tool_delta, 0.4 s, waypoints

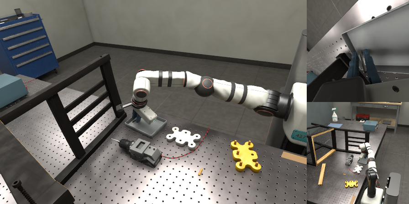R -145 600 763, -28 91 29, 65 41 -65, 16. Camera 627, -5 56 82, 100 10 0

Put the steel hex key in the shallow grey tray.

R500504495500499500508
